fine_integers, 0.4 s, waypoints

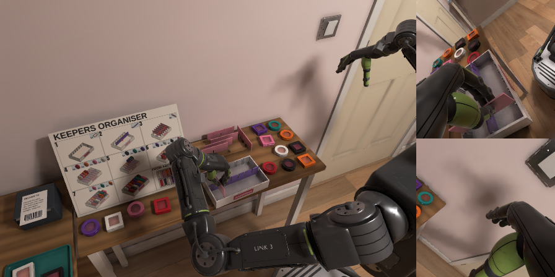R 450 -332 1078, 0 0 -100, 100 0 0, 96, tips 15 -12 123, 21 106 124, 4 106 125, -13 107 122, -28 104 102. L 443 272 865, -6 -8 -100, 15 98 -9, 0, tips 15 -40 124, 23 -54 125, 6 -54 125, -11 -42 56, -22 -42 51. Base. Camera -24 613 1621, 61 -39 -69, -54 -84 -1
45025,-33228,107755,-22207,-22197,13,9600,1494,-1194,12309,2112,10563,12425,394,10617,12531,-1255,10667,12163,-2816,10435,10223,44332,27203,86516,-2407,-30787,1321,0,1548,-3995,12353,2347,-5378,12476,620,-5356,12494,-1051,-4236,5582,-2202,-4181,5107,0,0,0

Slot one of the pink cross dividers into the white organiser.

45022,-33324,107704,-22212,-22203,4,9600,1493,-1193,12310,2112,10562,12425,393,10616,12531,-1256,10666,12164,-2816,10434,10224,44332,27203,85716,-2479,-31172,1436,0,1641,-4878,12001,2245,-4912,12294,632,-4878,12285,-979,-4190,5608,-2160,-4177,5101,3,-57,4
